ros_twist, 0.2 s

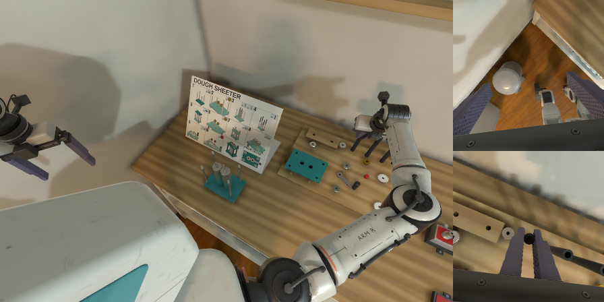R 424 -783 114, 33 -23 -91, -57 -82 0, 14. L 509 222 348, 0 0 -100, 0 -100 0, 128. Base. Camera 44 -180 890, 54 -8 -84, -30 -95 -10

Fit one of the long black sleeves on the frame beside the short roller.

right_twist: {linear: {x: 0.000, y: 0.000, z: 0.035}, angular: {x: 0.00, y: 0.00, z: 0.00}}
right_gripper: {position: 0.000}
left_twist: {linear: {x: 0.000, y: 0.000, z: 0.000}, angular: {x: 0.00, y: 0.00, z: 0.00}}
left_gripper: {position: 0.128}
cmd_vel: {linear: {x: 0.000, y: 0.000}, angular: {z: 0.00}}
